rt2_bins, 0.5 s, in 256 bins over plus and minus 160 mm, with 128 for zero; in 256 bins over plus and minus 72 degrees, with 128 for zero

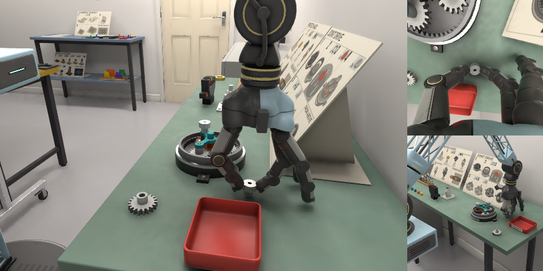R 729 -82 31, -1 1 -100, 100 4 -1, 19, tips 0 -23 175, 30 95 176, 0 20 178, -30 94 176. Camera 681 -533 313, -7 91 -40, 100 8 1

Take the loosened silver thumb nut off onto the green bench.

0 128 128 128 128 128 128 212 128 120 130 128 128 128 128 138 130 128 128 128
